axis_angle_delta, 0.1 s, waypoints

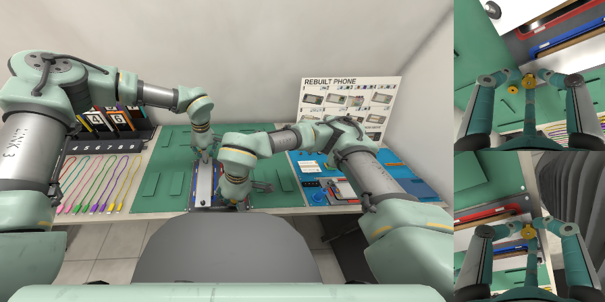R 313 -24 49, -1 0 -100, -74 68 1, 27, tips 0 -22 145, 21 3 144, -14 16 145. L 500 86 49, 0 0 -100, -99 -15 0, 33, tips 0 24 146, 21 -14 146, -22 -11 146. Base. Head 0 48. Camera 105 0 523, 67 0 -75, 0 -100 0

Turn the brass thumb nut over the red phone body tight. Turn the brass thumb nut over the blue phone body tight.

right position: 0.1 0.0 0.0; rotation: 0.00 0.00 1.00 33.4; gripper: 2.9; thumb: 0.0 -0.1 0.1; index: 0.1 0.3 0.1; middle: -0.3 -0.1 0.1
left position: 0.0 0.0 0.0; rotation: 0.00 -0.01 1.00 33.3; gripper: 3.4; thumb: 0.0 0.1 0.0; index: 0.1 0.1 0.0; middle: 0.0 -0.1 0.0
base: 0.0 0.0 0.0
head: 0.5 -0.2
